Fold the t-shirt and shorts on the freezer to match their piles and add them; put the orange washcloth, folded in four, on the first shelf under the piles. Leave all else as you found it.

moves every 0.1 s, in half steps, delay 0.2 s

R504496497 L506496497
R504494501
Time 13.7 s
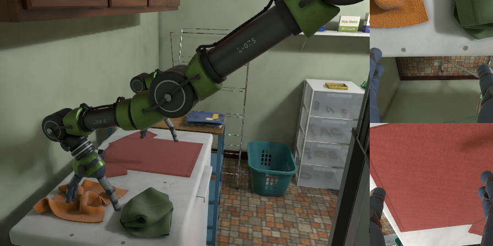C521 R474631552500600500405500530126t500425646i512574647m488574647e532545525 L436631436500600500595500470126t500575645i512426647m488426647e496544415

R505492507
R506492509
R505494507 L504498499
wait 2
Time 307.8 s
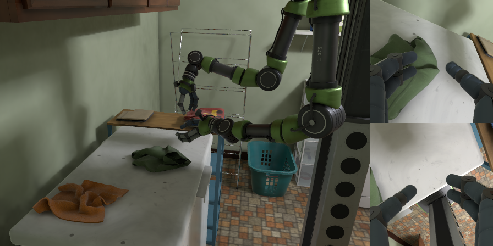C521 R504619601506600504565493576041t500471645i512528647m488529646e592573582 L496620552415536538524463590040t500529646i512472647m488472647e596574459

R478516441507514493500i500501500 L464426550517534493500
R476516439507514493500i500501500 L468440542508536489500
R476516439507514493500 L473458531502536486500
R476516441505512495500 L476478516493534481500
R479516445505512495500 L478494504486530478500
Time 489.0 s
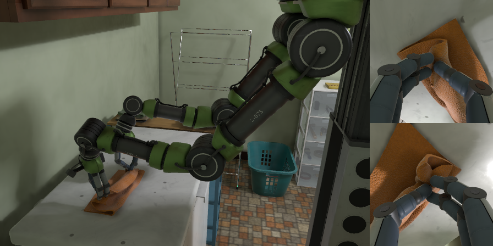C521 R450645515519598496586486550000t500492645i512507647m488499644e541597528 L433645468518598496437515576001t500512645i512495647m488494647e518596435

R539480488501500508500 L540480487501500508500
R540482487501500508500 L542482487501500508500
R540482487501500508500 L543482489501500508500
R539484490503500508500 L541484489501500508500
R527496494501500504500 L529496491500500502500
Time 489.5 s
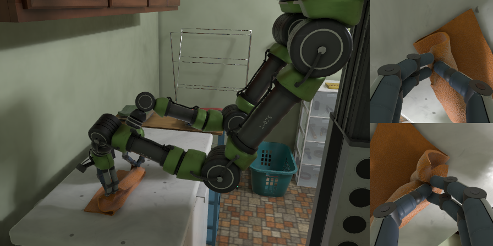C521 R458641513512599497587491549000t500492645i512507647m488499644e551603527 L441641465511599497436509576001t500512645i512495647m488494647e528603432

R514510498500500498500 L513510496500500498500
R498526502499500492500 L496526501499500492500
R487534506498500488500 L485534505498500488500
R479536507496500487500 L477536506498500486500
R477534508496500487500 L475532508496500488500
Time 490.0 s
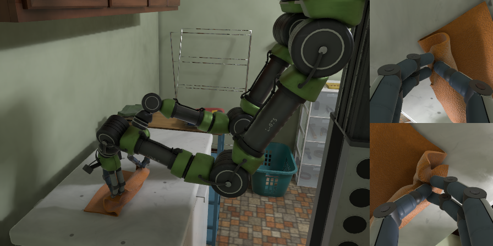C521 R459644512515599497586489549000t500492645i512507647m488499644e552604527 L443644465515599497436512576001t500512645i512495647m488494647e530604432

R475530510496500488500 L473530508496500488500
R477528510498500488500 L475528508496500488500
R481524509498500490500 L477524508498500490500
R485520507499500492500 L483520507499500492500
hold
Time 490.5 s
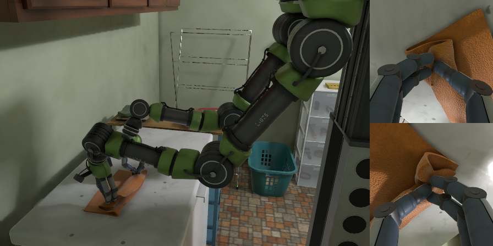C521 R455651514523597495585482549000t500492645i512507647m488499644e543599528 L438651466523597495437519576001t500512645i512495647m488494647e520598434

R498504502500500498500
hold
L502498500500500500500
hold
hold
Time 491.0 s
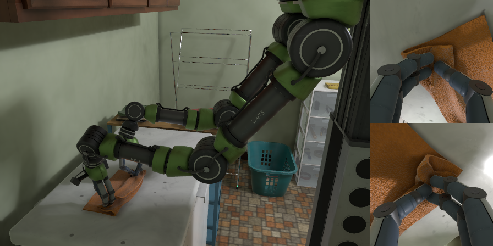C521 R453652514525597494585480549000t500492645i512507647m488499644e541597528 L437652467525597495438520576001t500512645i512495647m488494647e518596435

hold
hold
hold
R506488499501498504500 L510488496501500504500
R508476499501498508500 L517474495501500506500
R513458496502496512500 L527458492502500512500
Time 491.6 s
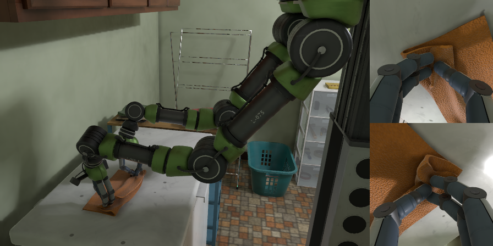C521 R453652514525597494585481549000t500492645i512507647m488499644e541598528 L436652467525597495438520576001t500512645i512495647m488494647e518596435

R519444495503496516500 L533446491503500516500
R521438493503496518500 L537438490503500518500
R523436492503496520500 L539436490503500518500
R525436494503498518500 L539436490503500516500
R529436493503498516500 L537436490503500516500
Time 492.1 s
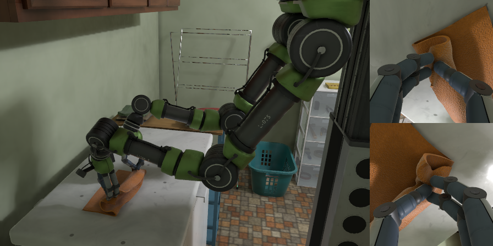C521 R456642513515599497585489551000t500492645i512507647m488499644e549602527 L442642465515599496436512576001t500512645i512495647m488494647e528603432

R531434493504498513500 L535434492504500513500
R533434493504500512500 L533434493504500512500
R533434493504500512500 L533434493504500512500
R535436492502500512500 L535434492502500512500
R533434493502500512500 L535434492502500512500
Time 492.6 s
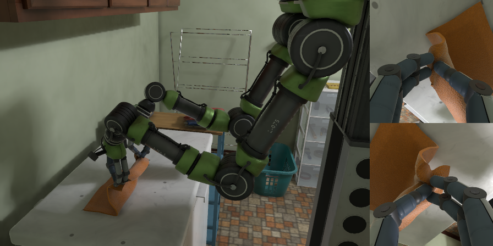C521 R462628512503600499585497552000t500492645i512507647m488499644e555606527 L449628463504600499435503576001t500512645i512495647m488494647e536607430

R535436492502500512500 L535436492502500512500
R537436492504500512500 L537436492502500514500
R541440491504500513500 L541440491502500514500
R545440491504500513500 L545440491502500514500
R547442490503500516500 L545442491504500513500
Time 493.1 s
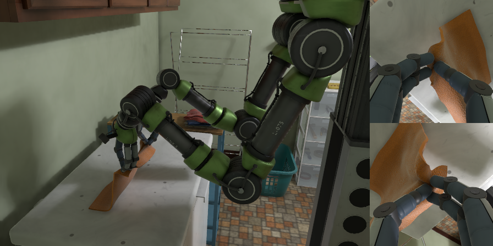C521 R469614510494600501585505552000t500492645i512507647m488499644e560607526 L456614462493600501435495576001t500512645i512495646m488494647e541609429

R547440490503500516500 L545442491505500515500
R545442491505500515500 L545442489505500515500
R545442491505500515500 L547442488503500516500
R547444490504500513500 L547444488502500514500
R555456489502500514500 L553454489502500514500
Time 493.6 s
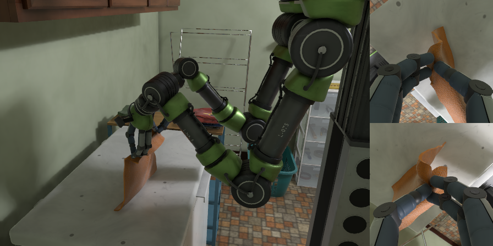C521 R479600508481598504584514552000t500492645i512507647m488499644e565609524 L466600459481598504437484576000t500512645i512495646m488494647e547610428

R561468488502500514500 L561468488502500514500
R557482489504500512500 L557480489502500514500
R547488490504500510500 L547488490502500510500
R527492494 L529492493501500506500
hold
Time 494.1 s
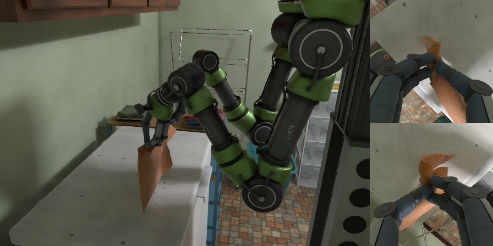C521 R490594506471595506582521553000t500492645i512507647m488499644e573611524 L478593457471595506439476575000t500512645i512495646m488494647e556612426

R502500500
hold
hold
hold
hold
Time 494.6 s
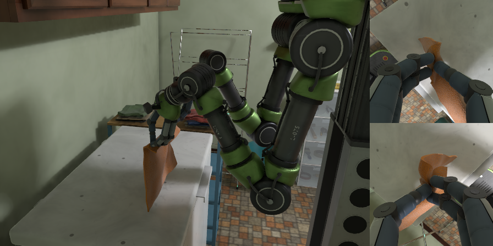C521 R491593505470595507582522553000t500492645i512507647m488499644e574612524 L479593457470595506439476575000t500512645i512495646m488494647e557613425

hold
R502498500
hold
hold
hold
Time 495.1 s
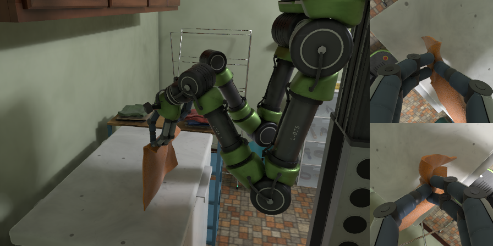C521 R492593505470595507582522553000t500492645i512507647m488499644e574612524 L479593457470595506439476575000t500512645i512495646m488494647e557613425

hold
hold
L502500500
hold
hold
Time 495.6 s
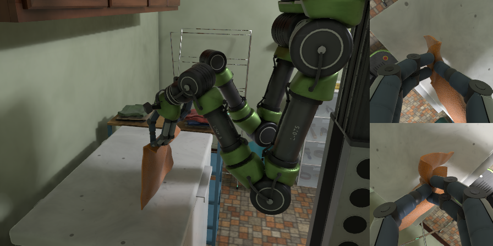C521 R492593505470595507582522553000t500492645i512507647m488499644e574612524 L479593457470595506439476575000t500512645i512495646m488494647e557613425

hold
hold
hold
R498508502 L498506500
R492516503 L492516501502500498500
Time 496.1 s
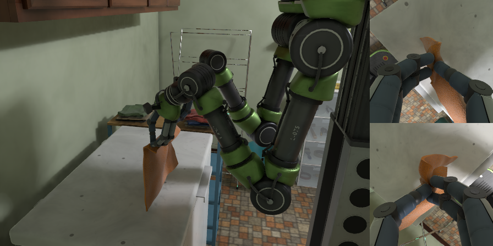C521 R492593505470595507582522553000t500492645i512507647m488499644e574612524 L479593457470595506439476575000t500512645i512495646m488494647e557613425

R485530505499500496500 L483530505501500496500
R479538505 L477540506501500494500
R471542509499500492500 L469544507499500492500
R467540509497500492500 L465542508499500492500
R463538510497500492500 L461538510497500492500
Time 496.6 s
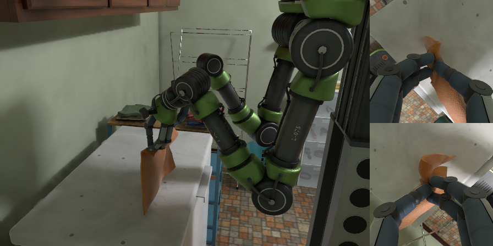C521 R488599506472596506582520553000t500492645i512507647m488499644e576612525 L476599458473596507438477575000t500512645i512495646m488494647e558613425

R461538510497500492500 L461538510497498492500
R461538508499500492500 L461538510497498492500
R461538510499500492500 L461538508499500492500
R461538510499500492500 L461536508499500492500
R461538510499500492500 L461538508498500490500
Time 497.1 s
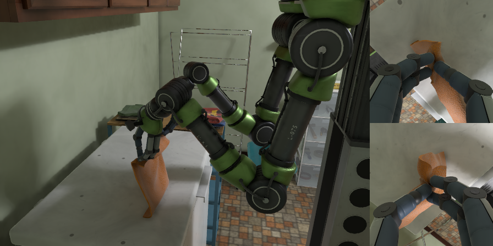C521 R480608508479598505584516553000t500492645i512507647m488499644e571611525 L467608460479598504436483575000t500512645i512495646m488494647e553612426

R459538511498500490500 L461536510498500490500
R459538511496500490500 L461538510498500490500
R459536509496500488500 L461536508498500490500
R461536510496500488500 L461538508496500488500
R461536510498500488500 L459536509496500488500
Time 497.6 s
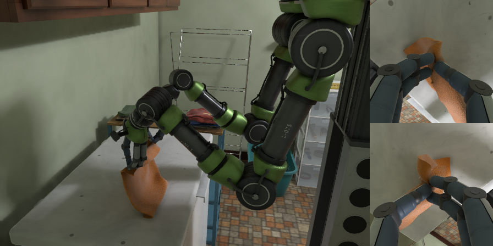C521 R470617510487599503585509552000t500492645i512507647m488499644e565609526 L457617462488599503435490576000t500512645i512495646m488494647e546610428

R461538510498500490500 L459538511496500488500
R461538510498500490500 L459536511498500490500
R461536510496500490500 L461536510498500490500
R467530507496500490500 L469530507499500492500
R475522506 L477522506499500494500
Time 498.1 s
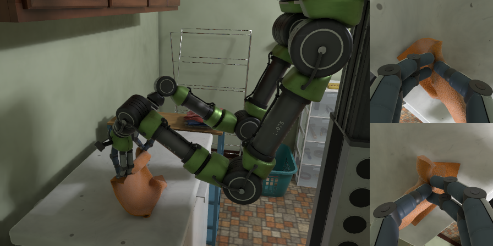C521 R461626512496600501585503552000t500492645i512507647m488499644e557606527 L448626464497600501435497576000t500512645i512495646m488494647e537607430

R488512504499500496500 L488512502
L496504501
hold
hold
hold
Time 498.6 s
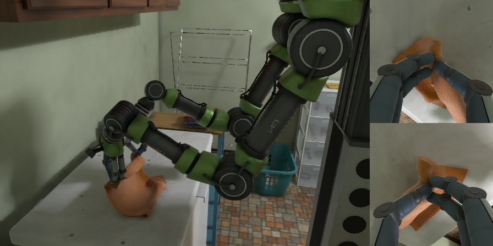C521 R457629513500600500585500552000t500492645i512507647m488499644e553605527 L444629465500600501435499576000t500512645i512495647m488494647e534606431

hold
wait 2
R500492500495502497500 L502492500501498496500
R498484502489504494500 L500484500505498493500
R496472503480506489500 L498472498508496489500
R495466505473506486500 L496464499512496486500
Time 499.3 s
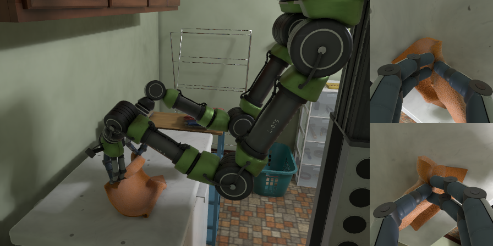C521 R457628513501600497586500552000t500492645i512507647m488499644e552604527 L445628465501600502434500576000t500512645i512495647m488494647e533605431

R493460505469506485500 L496458499514494484500
R493460507467508483500 L496458499516494483500
R495458505467508483500 L496458499516494483500
R495458505467508483500 L498458498516496483500
R495460505467508483500 L498458500516496483500
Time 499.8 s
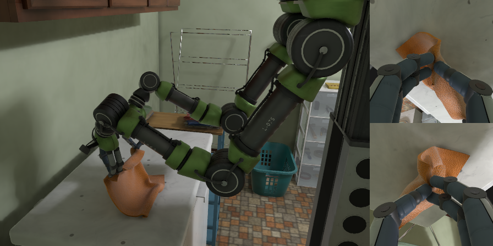C521 R456620513512596475588501547000t500492645i512507647m488499644e545600532 L443620464513598512431500573000t500512645i512495646m488494647e526602430

R495462505469508483500 L498460498514494484500
R495468505473506486500 L498466500512496486500
R497474505478504489500 L498474498510496488500
R498484502 L500484500
R502490500493502497500m500494497
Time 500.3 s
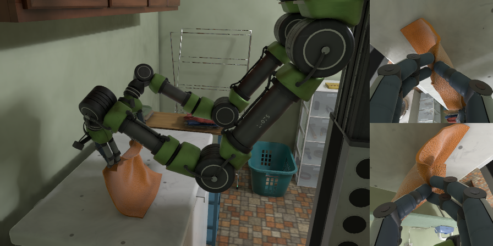C521 R454613514521586454591500542000t500492645i512506646m488499644e539596536 L443613465523595523429500571000t500512645i512495646m488494647e519598429

hold
hold
hold
L502498500
hold
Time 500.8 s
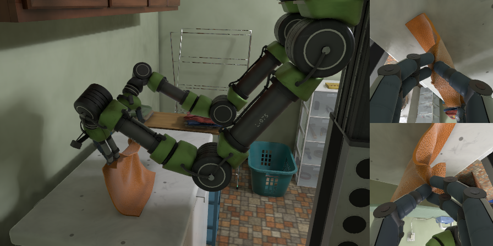C521 R454612514522585452591500541000t500492645i512506646m488499644e538595537 L443612465524594524429500570000t500512645i512495646m488494647e519598428

hold
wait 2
R498504500 L500502500
R494512501500498500500 L496508503
R488522504500496500500 L490514504
R485528505 L487520504
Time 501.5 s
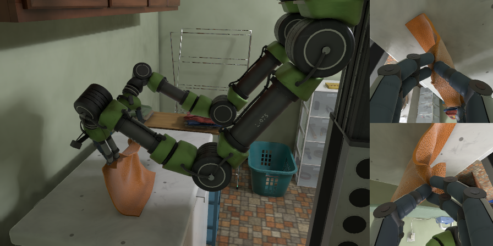C521 R454613514522585452591500542000t500492645i512506646m488499644e538595537 L442612465524594524429501570000t500512645i512495646m488494647e519598428

R481532505500496502500 L487522504
R481532505500496502500 L487524504
R481532505500496502500 L485522505
R481532505500496500500 L485522505
R481532505500496500500 L485524505
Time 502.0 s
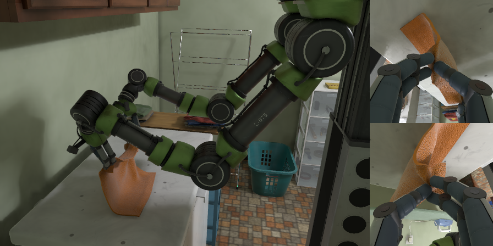C521 R449620515524585453589500545000t500492645i512506646m488499644e536593537 L438618466525594524429501570000t500512645i512495646m488494647e518597429

R479532505 L485526505
R481532505 L484526503
R480530503 L484526503
R480530503 L484526503
R480532503 L485528505
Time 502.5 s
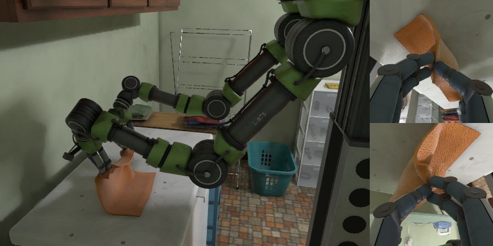C521 R445627516525585453589500546000t500492645i512506646m488499644e532590538 L435623466525594524429501570000t500512645i512495646m488494647e516596429

R480532503 L485528505
R478530504 L485528505
R482526503 L487522504
R488520502 L490516504
L496508501500500502500
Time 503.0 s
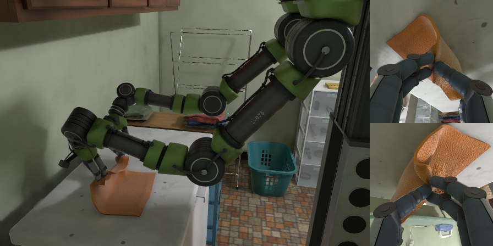C521 R439634517525585453589500546000t500492645i512506646m488499644e528586539 L430630467525594524429501570000t500512645i512495646m488494647e514594429

R500504500
hold
hold
hold
R506498501 L508502501
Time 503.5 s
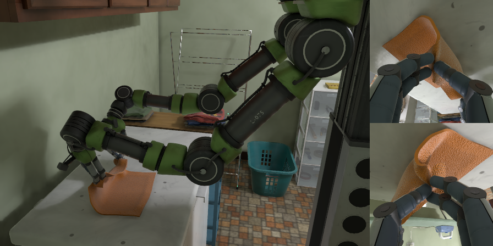C521 R439636517524585453589500546000t500492645i512506646m488499644e527585539 L430631467524594524429500570000t500512645i512495646m488494647e514594429

R512500500 L516504499
R518502499 L528508497
R524504498 L536510494
R526506498 L539516494502498500500
R528508497 L539516494
R526512496 L540520496
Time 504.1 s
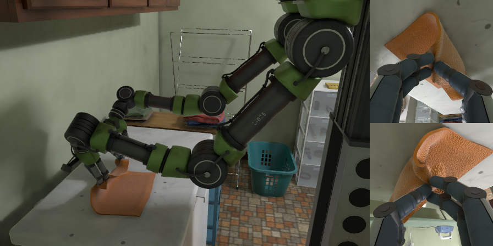C521 R441636517524585453589500546000t500492645i512506646m488499644e530588538 L434633467524594524429500570000t500512645i512495646m488494647e519598429

R526514496 L538522496500500498500
R526516496 L538522496
R526514496 L536522496
R526516496 L536522496
R526516496 L536524496
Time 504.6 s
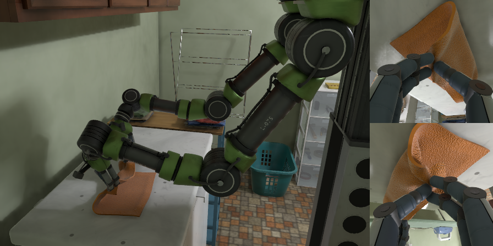C521 R446639516524585453589500546000t500492645i512506646m488499644e535593538 L442637466524594525428500570000t500512645i512495646m488494647e527602428

R526518498 L536526494
R524520498 L534528495
R524520498 L532530495
R524520496 L530528495
R520516497 L526524496
